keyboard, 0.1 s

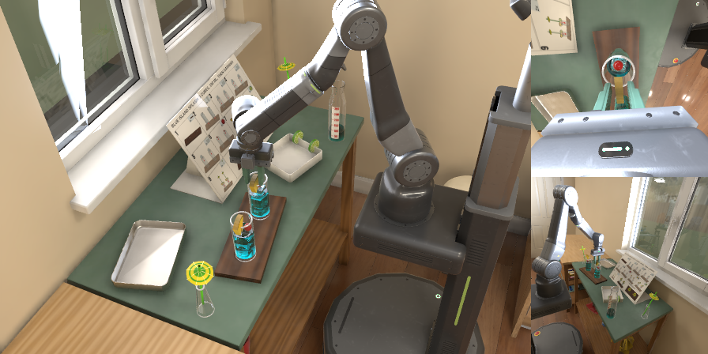R -95 1049 1150, 0 100 0, 97 0 -24, 28. Base. Camera 1220, -4 67 74, 100 6 0

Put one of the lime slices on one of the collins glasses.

> r8 w1
